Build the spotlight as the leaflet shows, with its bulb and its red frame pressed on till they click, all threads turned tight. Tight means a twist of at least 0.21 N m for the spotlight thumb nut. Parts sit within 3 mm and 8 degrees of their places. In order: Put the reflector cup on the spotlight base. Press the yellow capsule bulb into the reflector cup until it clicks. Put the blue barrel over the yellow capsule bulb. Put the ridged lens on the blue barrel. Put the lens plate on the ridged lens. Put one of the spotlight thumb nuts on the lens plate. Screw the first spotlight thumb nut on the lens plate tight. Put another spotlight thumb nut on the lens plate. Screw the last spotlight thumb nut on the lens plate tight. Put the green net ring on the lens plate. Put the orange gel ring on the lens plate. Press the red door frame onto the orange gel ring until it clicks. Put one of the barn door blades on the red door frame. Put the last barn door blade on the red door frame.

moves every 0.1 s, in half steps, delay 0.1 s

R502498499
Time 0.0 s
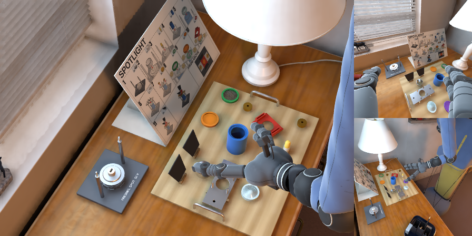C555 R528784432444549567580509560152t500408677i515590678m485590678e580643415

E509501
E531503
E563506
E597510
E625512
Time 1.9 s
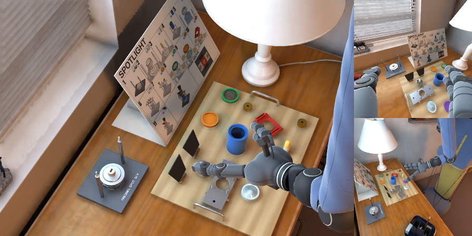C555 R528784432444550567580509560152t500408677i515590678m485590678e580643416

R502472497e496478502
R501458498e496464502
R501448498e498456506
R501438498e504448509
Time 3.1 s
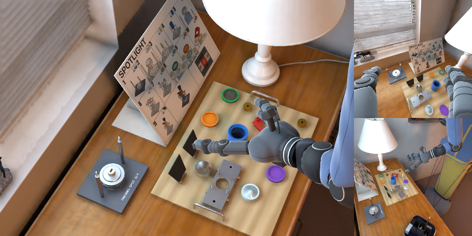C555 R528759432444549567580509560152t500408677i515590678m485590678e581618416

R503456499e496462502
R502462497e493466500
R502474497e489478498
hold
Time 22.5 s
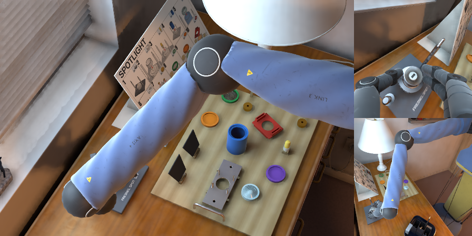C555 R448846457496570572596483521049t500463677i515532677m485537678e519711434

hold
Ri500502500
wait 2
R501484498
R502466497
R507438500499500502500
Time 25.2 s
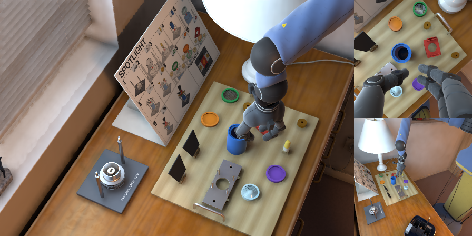C555 R556833477499599513595497532020t500479676i515521678m485521678e637686506

R594520516484500499500
R566522512488500500500
R533524505494500498500
R510520499
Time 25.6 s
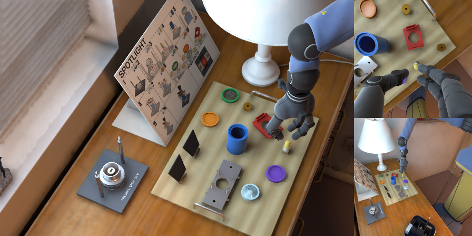C555 R576838480499600501595501532019t500478676i515520678m485521678e663691504

hold
hold
hold
hold
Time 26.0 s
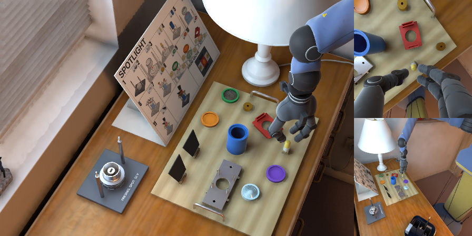C555 R577841480500600500595500532019t500478676i515520678m485521678e663692504

R499504497
R497514498e494512501
R498522499e500522500
R501526498501500503500e501520498
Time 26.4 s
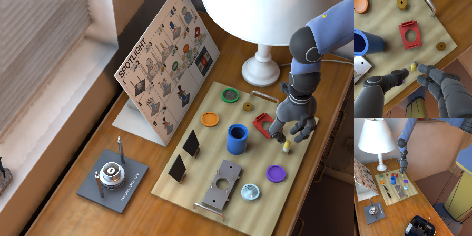C555 R577842480500600500595500532019t500478676i515520678m485521678e662693504

R501526498e498516499
R499524497e496518499
R502520497e494518498
R501516498e496512499
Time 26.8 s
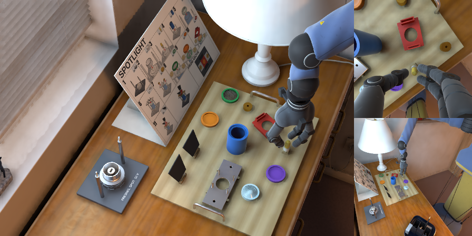C555 R577849480499600500595501532019t500478676i515520678m485521678e661697504

R501508498e501512498
Re503504499
hold
Rt500503500i500496500m500496500
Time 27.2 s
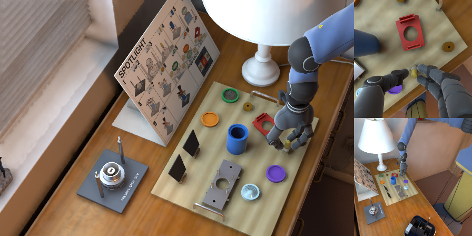C555 R577852480499600500595501532019t500478676i515520678m485521678e660698504

Rt500504500m500495500
Ri500496500m500495500
Rt500504500i500495500m500495500
Rt500504500m500495500
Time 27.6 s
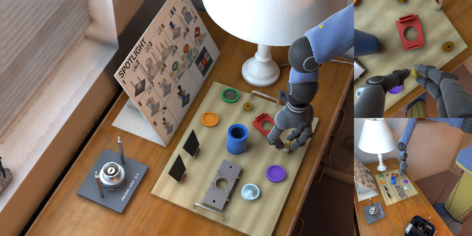C555 R577851480499600500595501532012t500482676i515517678m485517678e660698504

Ri500495500m500495500
Rt500504501i500495500m500495500
Rt500499500i500495500m500499500
Rt500501500i500499500m500499500
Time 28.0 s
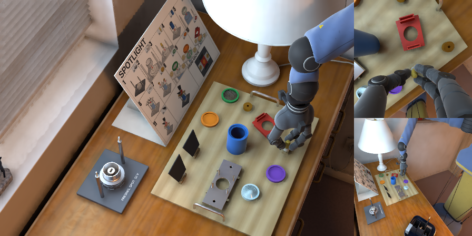C555 R577851480499600500595501532004t500485677i515512678m485512679e660698504

Rt500503498i500498499m500496498
Rt500507497i500497498m500495498
Rt500508496i500495497m500494497
Rt500507497
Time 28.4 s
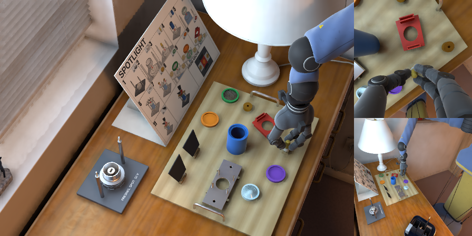C555 R577851480499600500595501532004t500485676i515511678m485511678e660698504

R499490497t500507498m500494498
R499480497i500496499e514506497
R501470498e519504496
R504466498e522502495
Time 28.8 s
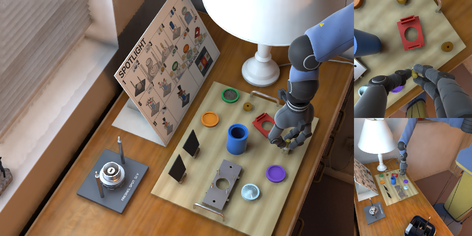C555 R577849480499600500595501532002t500487676i515510677m485511678e662698504

R499468497
R499478497
R498486499
R501494498
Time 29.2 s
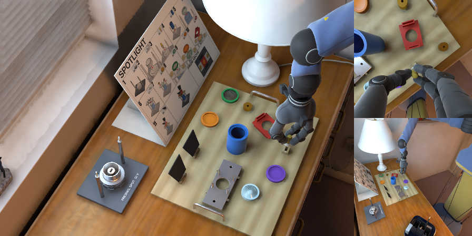C555 R577844480498600500595502532001t500487676i515510678m485511678e665698503

hold
hold
R499484497
R495466497
R478444493
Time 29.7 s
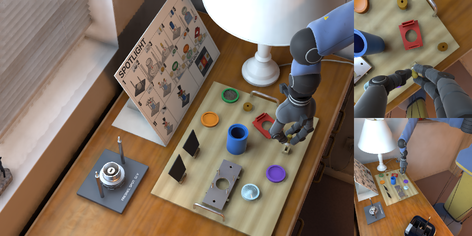C555 R577843480499600500595501532001t500487676i515510678m485511678e666698503

R454432487
R417436481499498497500
R387452479
R369472474e361492512
